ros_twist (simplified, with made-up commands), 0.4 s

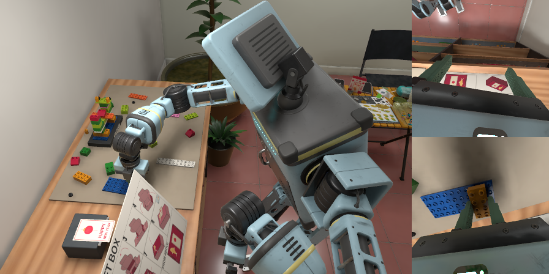R 568 -137 45, 0 1 -100, -89 45 0, 30. L 341 297 205, 0 -1 -100, 49 87 0, 110. Base. Camera 515 627 963, -20 -71 -68, -97 26 1

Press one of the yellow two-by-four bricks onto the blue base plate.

right_twist: {linear: {x: -0.001, y: -0.001, z: -0.024}, angular: {x: 0.00, y: 0.00, z: 0.00}}
right_gripper: {position: 0.020}
left_twist: {linear: {x: 0.000, y: 0.000, z: 0.000}, angular: {x: 0.00, y: 0.00, z: 0.00}}
left_gripper: {position: 0.110}
cmd_vel: {linear: {x: 0.000, y: 0.000}, angular: {z: 0.000}}
